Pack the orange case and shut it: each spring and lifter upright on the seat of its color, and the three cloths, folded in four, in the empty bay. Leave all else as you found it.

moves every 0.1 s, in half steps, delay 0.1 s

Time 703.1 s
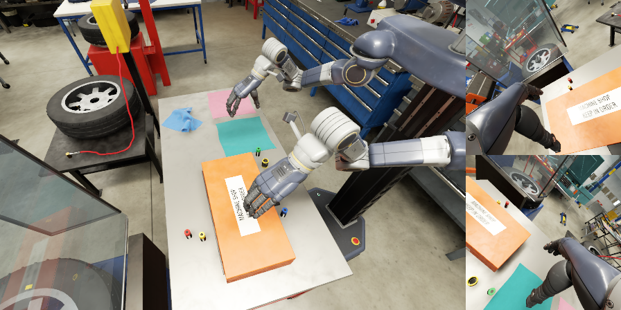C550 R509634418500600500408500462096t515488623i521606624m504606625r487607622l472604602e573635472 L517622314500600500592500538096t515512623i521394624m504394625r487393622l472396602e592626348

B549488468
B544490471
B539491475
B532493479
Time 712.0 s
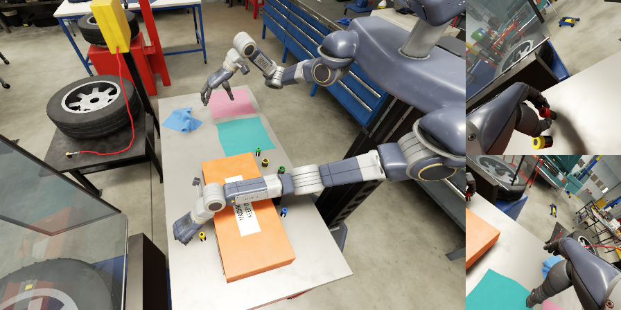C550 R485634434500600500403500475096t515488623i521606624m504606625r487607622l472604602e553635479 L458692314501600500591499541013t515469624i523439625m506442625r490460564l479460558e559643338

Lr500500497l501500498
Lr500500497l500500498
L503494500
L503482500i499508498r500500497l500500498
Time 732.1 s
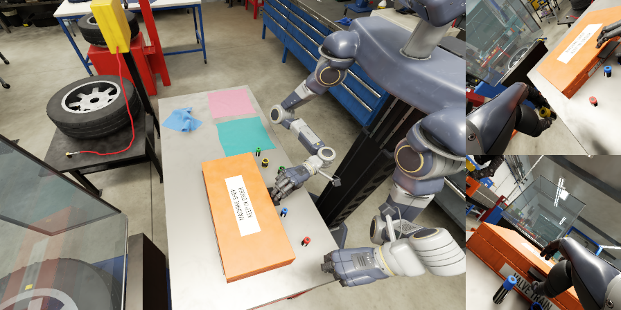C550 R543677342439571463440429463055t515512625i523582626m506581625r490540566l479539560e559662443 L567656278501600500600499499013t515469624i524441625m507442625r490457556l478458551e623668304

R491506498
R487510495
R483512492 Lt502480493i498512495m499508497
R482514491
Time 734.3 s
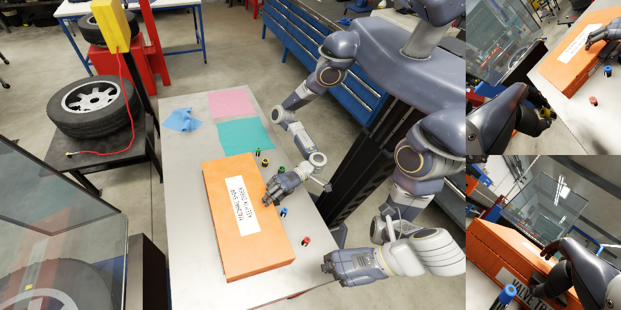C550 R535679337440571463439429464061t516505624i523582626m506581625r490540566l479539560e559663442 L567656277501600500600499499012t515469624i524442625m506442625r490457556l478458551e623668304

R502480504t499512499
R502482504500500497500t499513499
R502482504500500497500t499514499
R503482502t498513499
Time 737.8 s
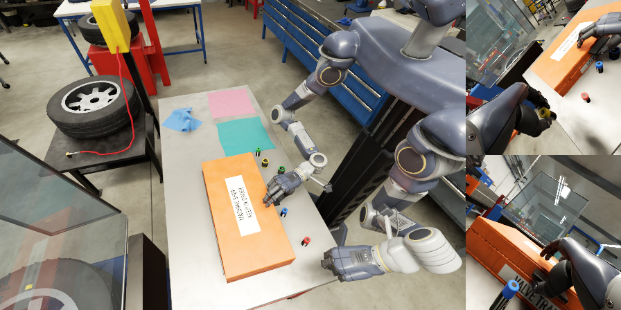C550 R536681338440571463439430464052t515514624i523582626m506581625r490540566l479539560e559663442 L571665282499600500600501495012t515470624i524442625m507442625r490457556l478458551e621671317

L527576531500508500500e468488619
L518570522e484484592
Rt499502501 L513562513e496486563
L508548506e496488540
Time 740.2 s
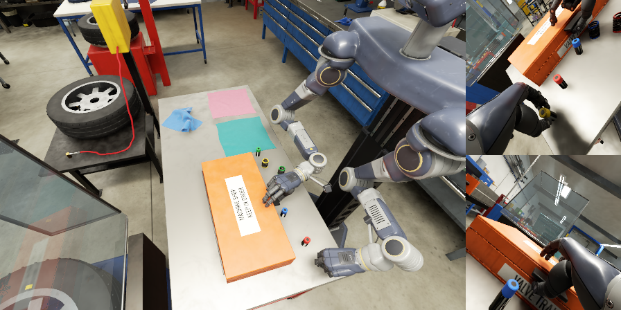C550 R535681338440571463439430463054t515512624i523582626m506581625r490540566l479539560e559663442 L576692288500600500600500490012t515470624i524442625m507442625r490457556l478458551e613666352

Lt500501500i500499500m500499500
Lt500502500i500497500m500497500
Lt500503500i500496500m500496500
Lt500506500i500491500m500491500r500501502l500501501
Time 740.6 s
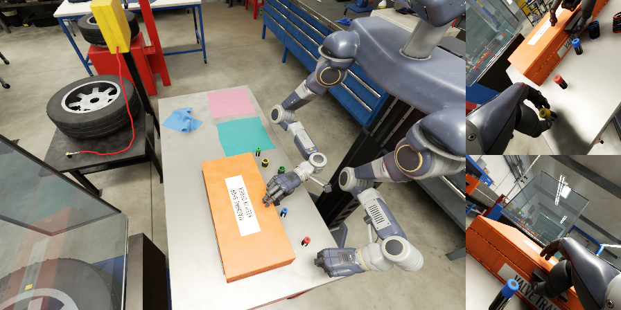C550 R535681338441571463439430463054t515512624i523582626m506581625r490540566l479539560e559663442 L576692288500600500600500490017t514472624i524440625m507440625r490457556l478458551e613666352

Lt501509500i500488500m500487500r500502504
Lt501506500m500490500l500502505
Rt500499500 Lr500501506l500501504
Lr500501505l501502504
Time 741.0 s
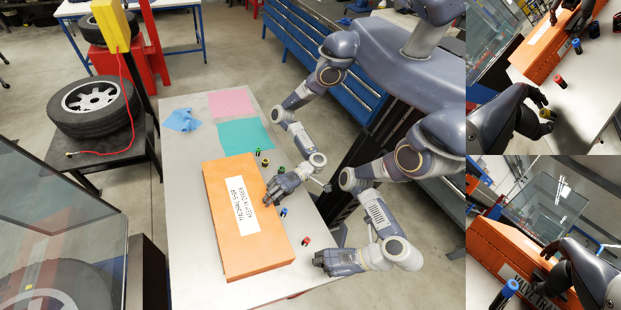C550 R535681338441571463439430463054t515512624i523582626m506581625r490540566l479539560e559663442 L576692288500600500600500490036t515480624i524428625m507428625r490459559l478460553e613666352

Lr500500504l501501503
Lr500500502l501501503
Rt500501500 Lr500500502
hold
Lr500500502l500499501
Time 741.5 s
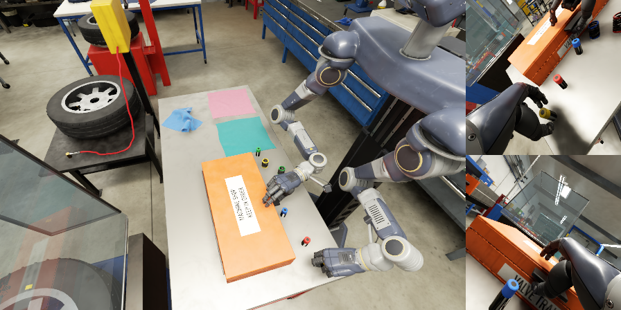C550 R535681338441571463439430463055t515512624i523582626m506581625r490540566l479539560e559663442 L576692288500600500600500490038t515480624i524427625m507427625r490460565l479462559e613666352

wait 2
L502476501
L500452500t500499500
L494434495504500501500i500501500
L487428490508498499500t500496500i500503500m500503500
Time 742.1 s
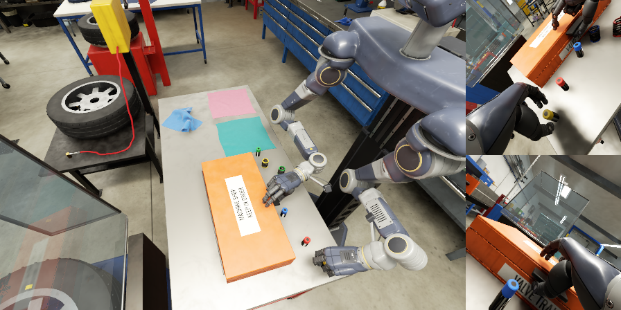C550 R535681338441571463439430463054t515512624i523582626m506581625r490540566l479539560e559663442 L576687288500600499600500490038t515480624i524427625m507427625r490459566l479461559e614667349

L478450483518492499500t500496499i500501500m500502500r500500499
L467482477527488501500t500490498i499504499m499504499r500500497l500500498
L459500471530486501500t500496500i500504500m500505500r500501500l500501500
L457506471530484501500r500500501l500500501
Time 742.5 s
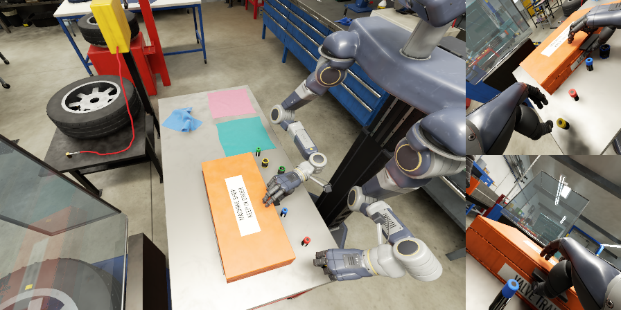C550 R535681338441571463439430463054t515512624i523582626m506581625r490540566l479539560e559663442 L571677284500599512600501495031t515475624i524429625m507430625r490459565l479461559e617671331

L457508474532484502500t500500501m500504501
L459512478532484502500t500497500i500504500m500504500
L459518481530486501500i500504500m500505500
L459524488529486502500t500496500i500508500m500505500
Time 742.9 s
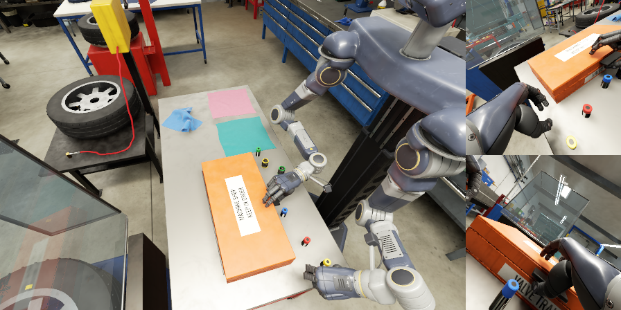C550 R535681338441571463439430463054t515512624i523582626m506581625r490540566l479539560e559663442 L561679279497594535600501507023t515472624i524433625m506435625r490460566l478461560e618671318

L460534496529484505500t500497500i500504500m500505500
L464540504528484507500t500497500i500504500m500505500
L468540508525486507500t500497500i500504500m500505500
L474534510522490504500t500496500i500504500m500505500
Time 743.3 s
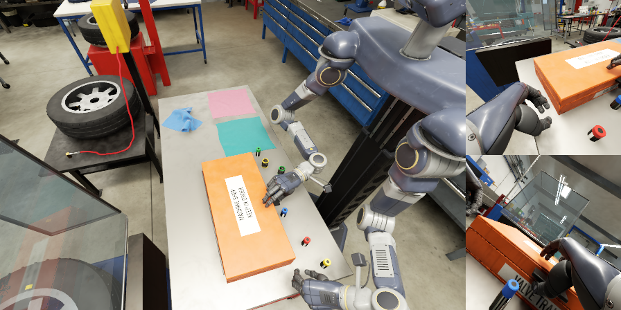C550 R535681338441571463439430463054t515512624i523582626m506581625r490540566l479539560e559663442 L552685279490583555598500518013t515468624i524439625m506441625r490460566l478461560e618671315

L481526508516492502500i500505500m500505500
L488518506510494503500t499496500i500505500m500505500
L495510503506496502500t499496500i500505500m500504500
Lt500496500i500505500
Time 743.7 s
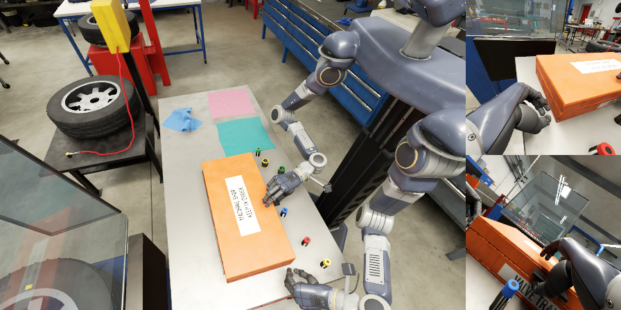C550 R535681338441571463439430463054t515512624i523582626m506581625r490540566l479539560e559663442 L547691280484575565597500524003t515464624i524445625m506447625r490460566l478461560e617671316

Lt500496500
Lt500496500
L502498504t500499499i499502499m500501499
L501498506499500502500t501493498i498504499m499504498r500500498l501500499
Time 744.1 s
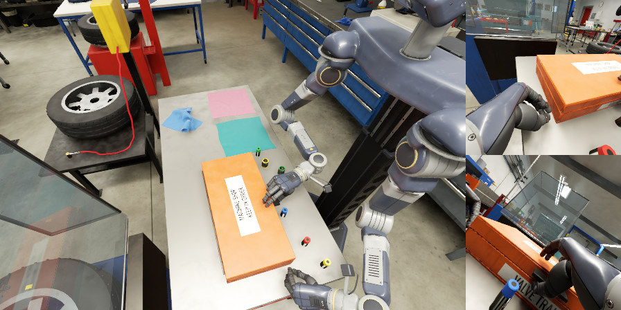C550 R535681338441571463439430463054t515512624i523582626m506581625r490540566l479539560e559663442 L546692280484574565597500525000t515460624i524449626m506449626r490460566l478461560e617671317

L499500507t502486494i498507497m499507496r500500497l501500497
L499500507497500500500t501493498i499503499m500503499
L501500506t500497499i500501499m500501499r500500497l501500497
L502500504500500500500r500500497l500500498
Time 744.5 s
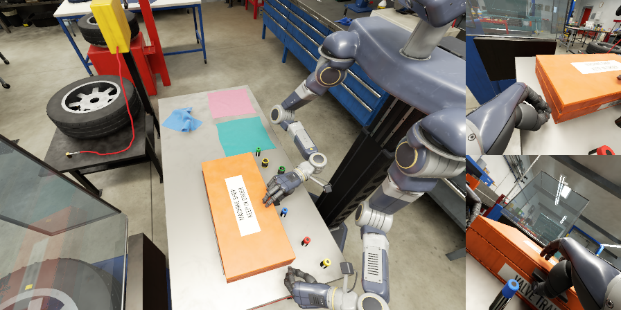C550 R535681338441571463439430463054t515512624i523582626m506581625r490540566l479539560e559663442 L546692281483575565597500525000t515458623i524451625m506451625r490460564l479461558e617671318

L500500503l500500498
L499502504r500499498l500499498
Ll500499499
L502500504
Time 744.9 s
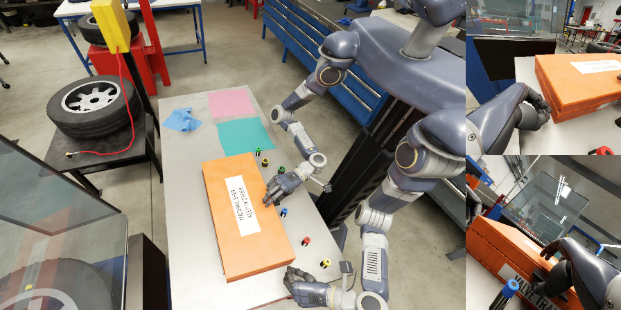C550 R535681338441571463439430463054t515512624i523582626m506581625r490540566l479539560e559663442 L546692282483574565597500525000t515458624i524450625m506450625r490460561l479460555e618671318

L502500504
L502500504
L501500506
hold
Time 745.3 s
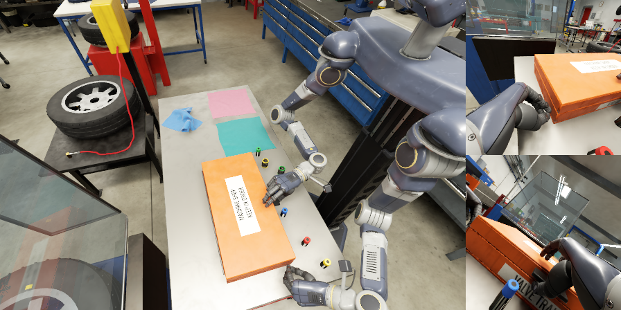C550 R535681338441571463439430463054t515512624i523582626m506581625r490540566l479539560e559663442 L546693283483574565597500525000t515458624i524450625m506450625r491459560l479460555e618671319

L499502504
hold
L502500504
L501500506
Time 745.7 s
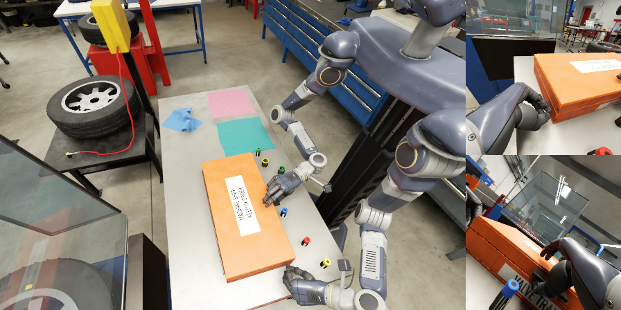C550 R535681338441571463439430463054t515512624i523582626m506581625r490540566l479539560e559663442 L546693283483574565597500525000t515458624i524450625m506450625r491459560l479460555e618671320

L499502507
hold
L501502508
L500502510
L500502510
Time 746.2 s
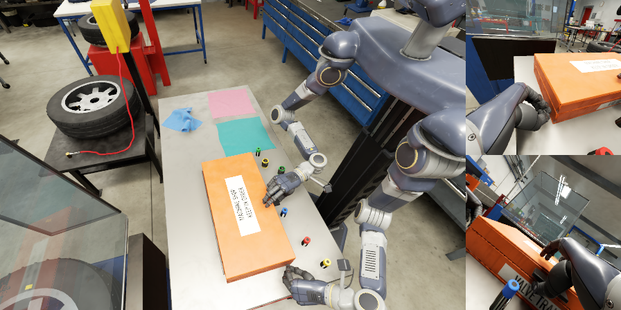C550 R535681338441571463439430463054t515512624i523582626m506581625r490540566l479539560e559663442 L546694283483575564597501525000t515459624i523451625m506450625r491459560l479460555e618671320

L501502511
L500502513i500501500
L499502514
L499504514
L500504516m500502500
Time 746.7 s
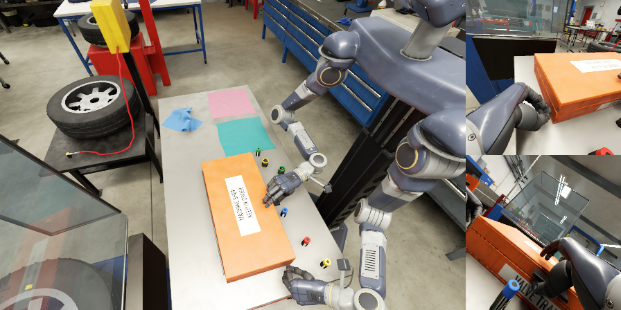C550 R535681338441571463439430463054t515512624i523582626m506581625r490540566l479539560e559663442 L545694283482575564597501526000t514459624i523452625m506450625r491459560l479460555e618671320

L499504517
L502496504500500500500
L502496504500502500500
Lt501497499
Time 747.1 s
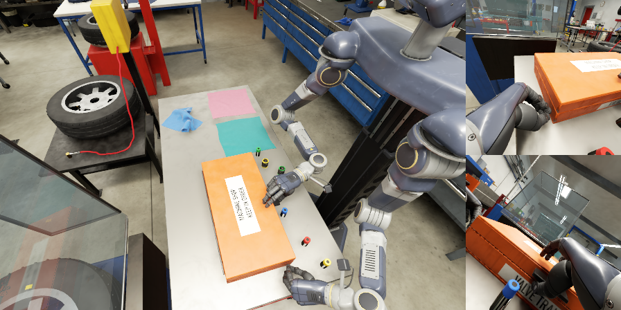C550 R535681338441571463439430463054t515512624i523582626m506581625r490540566l479539560e559663442 L546694283482575564597501526000t515459624i523451625m506450625r491459560l479460555e618671321

Lt501496499
hold
Lm500501499
L501498508
L500498510
Lt500497499
L499500512
L500502513
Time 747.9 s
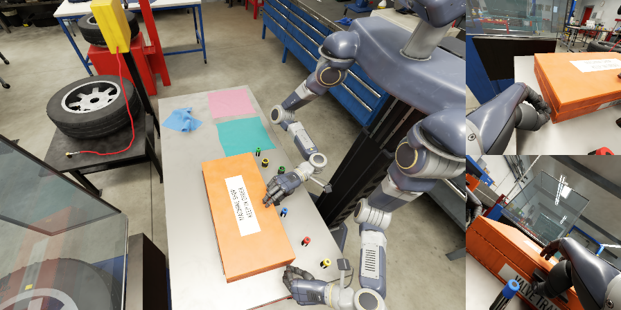C550 R535681338441571463439430463054t515512624i523582626m506581625r490540566l479539560e559663442 L546694283482575564597501526000t514460624i523452625m506450625r491459560l479460555e618671321

L499502514
R500496503 L499504517
L499504517i500499500
R502496504 L499504517
L498504519
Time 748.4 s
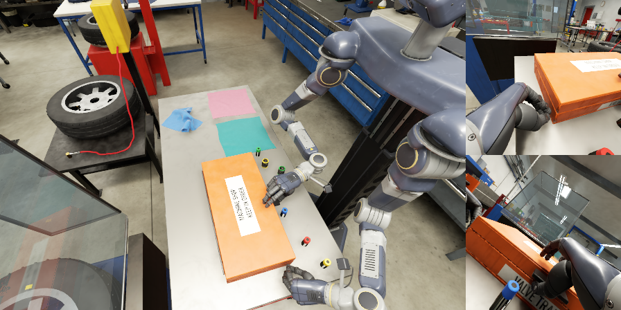C550 R535681337441571463439430463055t515512624i523582626m506581625r490540566l479539560e559663442 L545694283482575564597501526000t514460624i523452624m506450625r491459560l479460555e618671321

L498504519
R500496503
Lt501497499i501498501
hold
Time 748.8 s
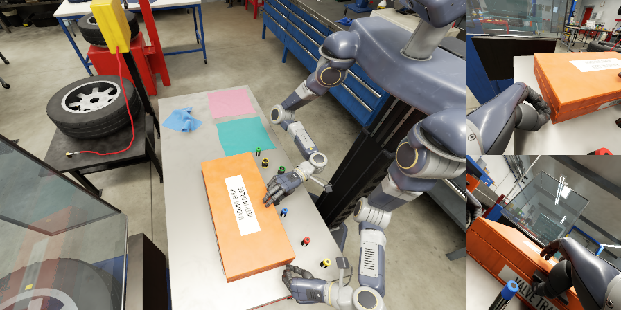C550 R535681338440571463439430463056t514511624i523582626m506581625r490540566l479539560e559663443 L545694284482575564597501526000t514460624i523453624m506450625r491459560l479460555e618671321

hold
hold
L500502510
R500496503 L500502510t500497499
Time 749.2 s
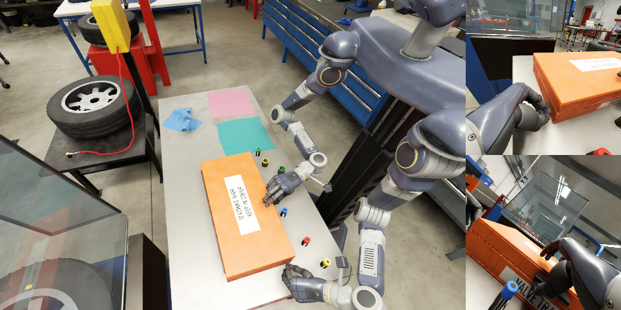C550 R535681338440571463439430463056t514511624i523582626m506581625r490540566l479539560e559663443 L545695285483575564597501525000t514460624i523453624m506450625r491459560l479460555e618671322

R500494503t501502501
Rt501503501 L498502509i501498501
R503494502
R503494502t502506500
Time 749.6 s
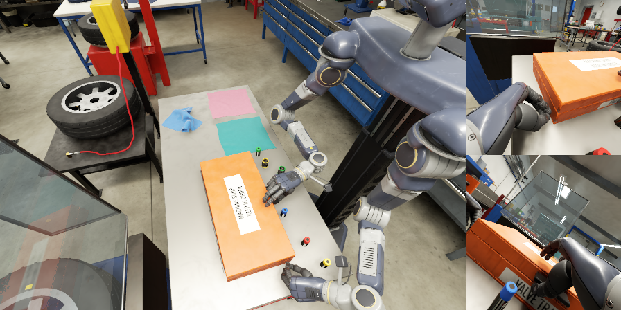C550 R535680338440571463439430463058t514509625i523582626m506581625r490540566l479539560e559663443 L545695285483575564597501525000t514460624i523453624m506450625r491459560l479460555e618671322

R502494501 L501502508
R500492503t503507500
R502492501t503508500
R502492501t503510499 L499500507
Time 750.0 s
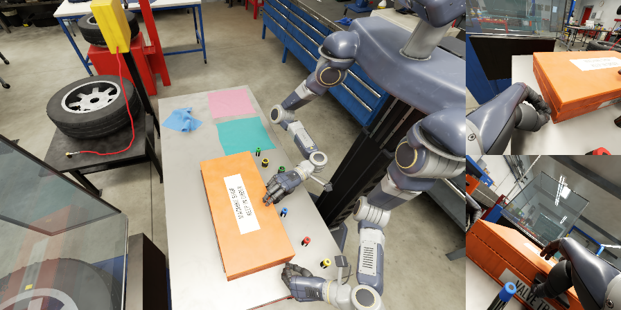C550 R535679338440571463439430463059t514507625i523582626m506581625r490540566l479539560e559663443 L545695286483575564597501525000t514460624i523452624m506450625r491459560l479460555e618671322

R502490501t503511499
Rt503512499 L499502507
R502490501t503513499
R502488501t503514499
Rt503515499 L499500507
Rt503516500
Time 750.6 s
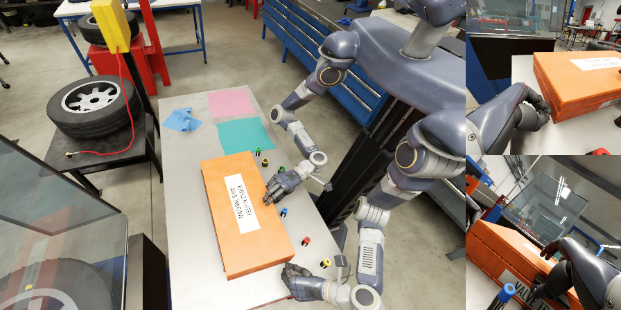C550 R535679338440571463439430463059t515508624i523582626m506581625r490540566l479539560e559663443 L545695286483575564597501525000t514460624i523452624m506450625r491459560l479460555e618671323

hold
Rt503517500
Rt503517499
Rt504518499
hold
Rt504518499
hold
Rt504519499
Rt504519498 L501500506
R498496499 L502492501t500498500i500497501m500499500r499500501l500501501
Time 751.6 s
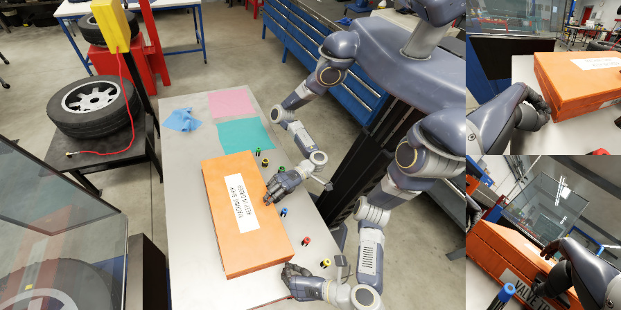C550 R536679338440571463439430463056t515511624i523582626m506581625r490540566l479539560e559663443 L545695286483575564597501525000t514460624i524452625m506450625r491459560l479460555e618671323

R498500499t502510500m500499500 L503482492t500502500i500494501m500495500r499500502l500500502
R498504499499502502500t501504500i500499500m500499500 L504470482t500505500i501490501m500492500r499500504l500500503
R498504499t500502500i501500500 L503464477499502502500t500504500i500494500m500494500l500500503
R497500500499502502500i500499500 L504470482496506505500t500507501i500492500m500493501r500500502
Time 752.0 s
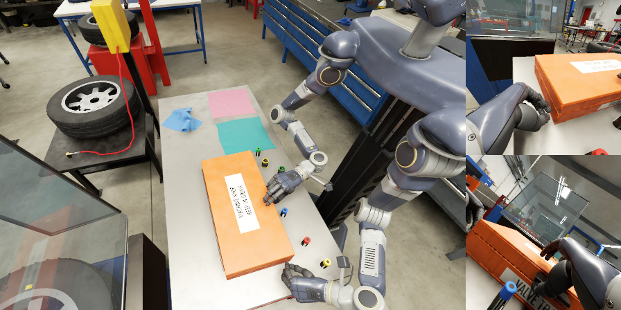C550 R536680338440571463439429463056t515510624i523582626m506581625r490540566l479539560e559663442 L545692284483575564597501525000t514461624i524446625m506446625r490459562l478460557e617671320

R499500502499502502500t501502500 L502480491493512509500i500496500r500500502
R499500504498500503500t501507500i500497500m500497500r500500499l500500499 L500482497490512513500t500506500i500494500m500494500
R501498506498500503500t501514499i500494499m500494498r500500497l500500497 L500482500487512513500t501503500i500497500m500497500r500501501l501501501
Rt501521498i499491499m500491498 L499482502487514513500t501505500i500495500m500494500
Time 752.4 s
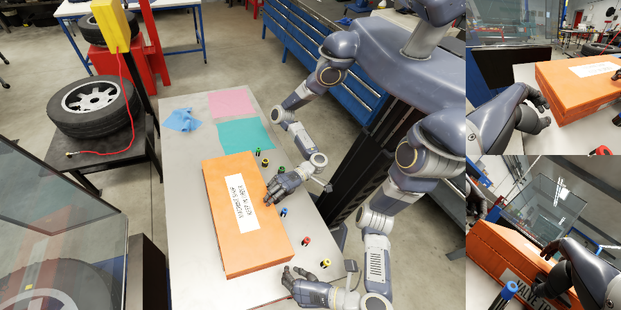C550 R536680338439569462441428464055t515510624i523581626m506580625r490540566l479539559e559663442 L545687281483577562598508518014t514468625i524439625m506439626r490459565l478460559e617671316

R499498504499502502500t501518498i499494499r500500497 L499482502490514513500t501503500i500497500m500497500
R498498506498500503500t499501500i500504500m500504501r500500502l500500502 L500482500490512513500t500506500i500494500m500494500
R498496506499500504500i501506501r500500502l500500502 L500482500489512511500t500503500i500497500m500497500
R498494506499502504500 L499480502489514511500t500506500i500494500m500494500
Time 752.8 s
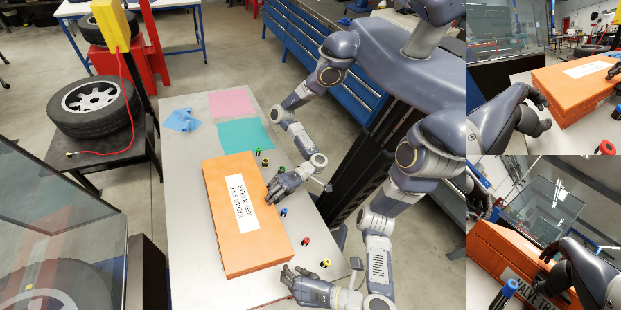C550 R536681339438568461442427465042t516516624i523574625m506573624r490540563l479539557e558662443 L545683281481580557598518507023t515472624i524434625m506434625r490460566l479461559e617670314

Rm500502501r500500501l500500501 L499482502490514513500t500503500i500497500m500497500
R499498507499500502500t497504501i500499500 L500484503490512513500t500506500i500494500m500495500
R501498508498500503500t498503500 L500484503490512513500t500503500i500497500m500497500
Rt499508500i500497500m500498500 L500484503489512514500t500506500i500494500m500494500
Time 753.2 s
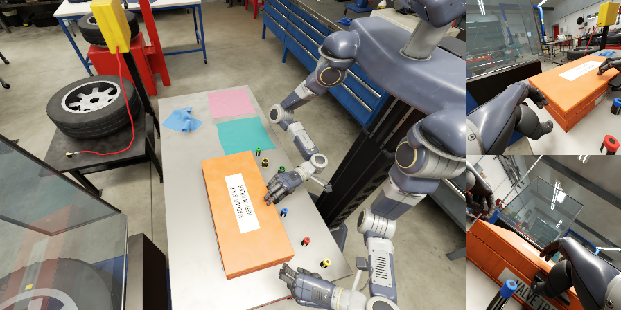C550 R536680339436566461443425466052t516512624i524579626m506579625r490540566l479539559e557662443 L544680280479583552596527496034t515477624i524429625m506429625r490460566l479461559e617670312

R501500506499500502500t499513498i500495499m500495498r500500498l500500498 L498486503487514513500t500503500i500498500m500497500
R501500506499500502500t500520497i499492499m500492498r500500497l501500497 L499486504489514511500t500506500i500495500m500494500
R499498504500500503500t499517497r500500497 L498486506490512513500t500503500i500498500m500498500
R499494504499500504500t497499500i500503500m500503501r500500502l500500502 L498488506490512513500t500506500i500494500m500494500
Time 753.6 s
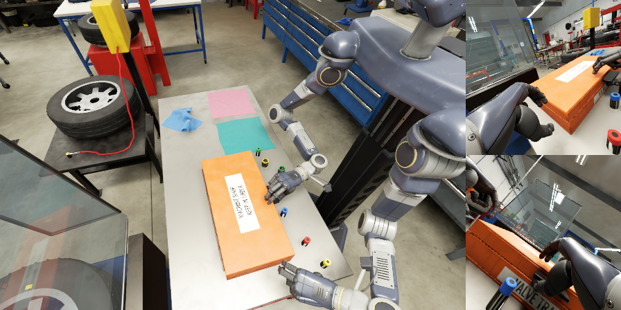C550 R536681340435565460444424467041t517518624i523574625m506574624r490540564l478539558e557662443 L544677280476585547592535483044t515483624i524424625m506423625r490460566l479461559e616670310

R499494504i501505501m500505502r500500502l500500502 L498490506492512514500t500503500i500497500m500498500
R499494504499500502500 L499494507495510513500t501506500i500494500m500494500
Ri501500500m500500501r500501501l500500501 L499494507498510516500t501503500i500497500m500497500
R501498506499500502500t497503500i500500499m500499500 L498494509499510514500t500506500i500494500m500494500
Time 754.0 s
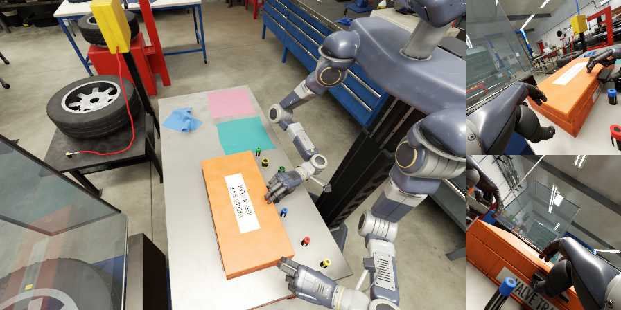C550 R536680340433563460446422468047t517514624i524576625m506576625r490540565l479539559e557661443 L543675281471585544586543473054t515488624i524419626m506418626r490460566l479461559e616670309

Rt498503500i500499500 L498494509499510514500t500503500i500497500m500497500
R502498504499500502500t499508500i499498500m500497499r500500499l500500499 L498496509499508517500t500506500i500494500m500494500
R502498504t500512499i499495500m500495499r500500497l501500497 L497496510499508517500t500504500i500497500m500497500
R502498504499500502500t500519497i499492499m500493498 L496498512499510514500t500506500i500494500m500494500
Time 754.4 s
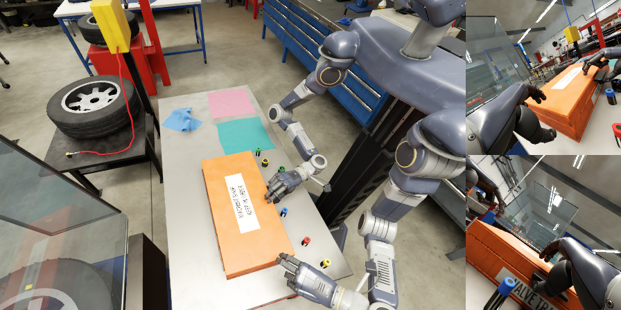C550 R536680340433562459447421469046t516514625i524575625m506575625r490540566l478539559e556661443 L542674283464581546578553467065t515493625i524413626m506413626r490460566l479461559e616670310

Rt500516497i500494499r500500497l501501497 L496500512499510514500
R500496503499500502500t498501500i501504501m500504501r500500502l500500502 L497500510500510516500t500506500i500494500m500494500
R500494503i501506501m500505502l500500502 L499500512499510517500
R502494504499500502500t497500501r500500502l500499502 L499500512498508516500t500506500i500495500m500495500
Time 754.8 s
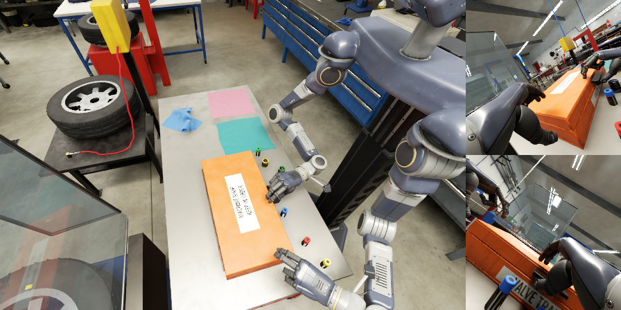C550 R536680341432561459448420469034t517520624i523569625m506570624r490540563l479540556e556661443 L541674285459577549569561461077t515499625i524407626m507407626r490460566l479461559e616670310

R502496504499500502500t498502500i500499500m500499500r500500501l500500502 L496502512499508514500i500496500m500496500
Rt498505500i500499500m500500499l500500501 L496500512499510514500t500505500i500495500m500495500
R502498504499500502500m500499500 L497500513498510516500t500504500i500496500m500495500
Rt498506499 L497502513499510517500t500504499i500496499m500495499
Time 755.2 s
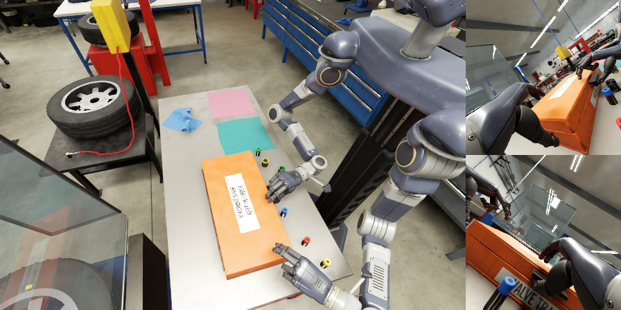C550 R536680341431559458449420470042t516515625i524573625m506573625r490540565l479539559e556661443 L540674287453572551558568456089t515506625i524401626m507401626r490460566l479461559e615670310

R502498504500498503500t498504499i500499500 L499504512500508516500t500504499i500496499m500495500
Rt499508498i500497499m500498499l500500499 L496510512500506510500
R501498506499500502500t499512498i499495499m500496498r500500497l500500497 L496516515498504506500t500503499
Rt499516497i499493499m500494498l501500497 L498518516m500499500
